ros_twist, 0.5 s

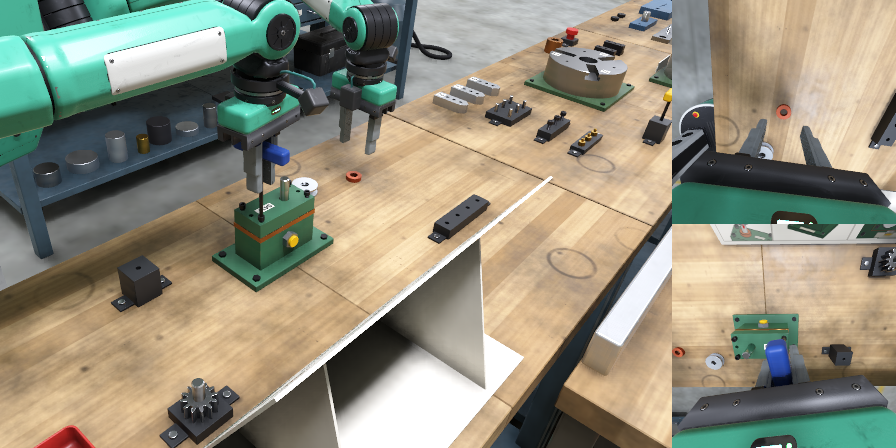R 607 96 164, 0 0 -100, -7 -100 0, 17. L 604 419 82, 0 0 -100, 97 -24 0, 50. Camera 985 -468 580, -34 74 -58, 88 46 7

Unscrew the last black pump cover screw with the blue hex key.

right_twist: {linear: {x: 0.000, y: -0.001, z: 0.011}, angular: {x: 0.00, y: 0.01, z: 1.09}}
right_gripper: {position: 0.000}
left_twist: {linear: {x: 0.000, y: 0.000, z: 0.000}, angular: {x: 0.00, y: 0.00, z: 0.00}}
left_gripper: {position: 0.050}
